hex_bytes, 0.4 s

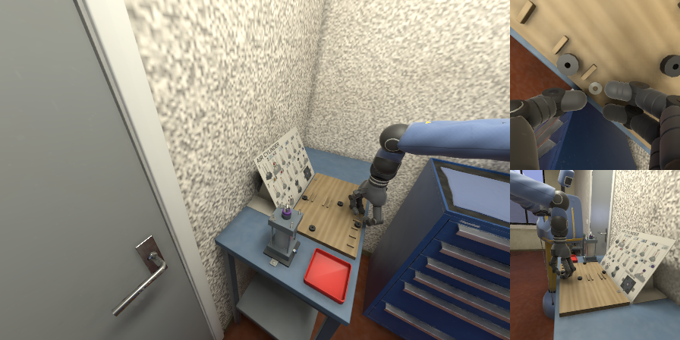R 441 588 527, 0 100 0, -15 0 99, 19, tips 0 -21 158, 15 20 160, -15 20 160. Base. Camera 619, 0 56 83, 100 1 0

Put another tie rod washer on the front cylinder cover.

8027FC869800800800DF4800800800800800800800800800800800800
